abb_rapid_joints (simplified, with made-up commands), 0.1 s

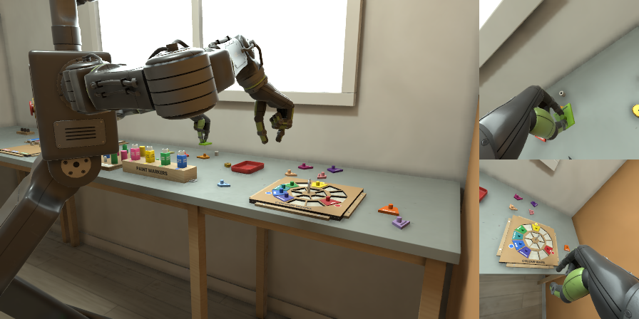R joints 98 80 -84 128 72 -76 50, 427 -309 222, 1 0 -100, 100 0 1, 13, tips 15 27 124, 15 67 125, 7 44 74, -10 40 66, -22 39 60. L joints 52 56 -48 97 37 -85 64, 551 384 98, 0 1 -100, -83 -56 -1, 1, tips 15 -34 124, 17 -56 125, 7 -45 63, -10 -42 57, -22 -42 51. Torso joints 390. Base. Camera -68 -1016 372, 48 84 -23, 87 -50 0
T_ROB_R: MoveAbsJ [98.0,79.6,-83.6,127.6,71.6,-75.5,49.8], v10, fine, tool0;
T_ROB_R: g_MoveTo 13.1;
T_ROB_R: Set_thumb [15.0,27.1,124.0];
T_ROB_R: Set_index [15.4,66.7,125.5];
T_ROB_R: Set_middle [6.7,43.9,74.2];
T_ROB_R: Set_ring [-9.8,40.4,65.7];
T_ROB_R: Set_little [-21.7,38.5,59.6];
T_ROB_L: MoveAbsJ [52.3,55.8,-47.9,97.2,37.1,-85.0,63.7], v10, fine, tool0;
T_ROB_L: g_MoveTo 1.2;
T_ROB_L: Set_thumb [15.1,-34.3,124.1];
T_ROB_L: Set_index [16.6,-56.4,125.3];
T_ROB_L: Set_middle [6.6,-44.6,62.6];
T_ROB_L: Set_ring [-10.0,-41.5,56.6];
T_ROB_L: Set_little [-21.9,-42.1,51.1];
Set_torso [389.5];
Set_base [0.0,0.0,0.0];

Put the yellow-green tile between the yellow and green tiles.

T_ROB_R: MoveAbsJ [98.0,79.7,-83.5,127.7,71.7,-75.5,49.8], v10, fine, tool0;
T_ROB_R: g_MoveTo 12.8;
T_ROB_R: Set_thumb [15.2,27.0,124.1];
T_ROB_R: Set_index [15.2,66.3,125.1];
T_ROB_R: Set_middle [6.6,44.0,74.3];
T_ROB_R: Set_ring [-9.8,40.4,65.5];
T_ROB_R: Set_little [-21.3,38.4,59.1];
T_ROB_L: MoveAbsJ [55.1,49.0,-50.7,98.5,33.6,-93.0,70.5], v400, fine, tool0;
T_ROB_L: g_MoveTo 0.0;
T_ROB_L: Set_thumb [17.1,-43.2,122.1];
T_ROB_L: Set_index [18.0,-47.9,122.7];
T_ROB_L: Set_middle [6.6,-44.6,62.4];
T_ROB_L: Set_ring [-10.0,-42.4,55.7];
T_ROB_L: Set_little [-21.5,-42.1,50.9];
Set_base [0.1,-0.1,0.0];
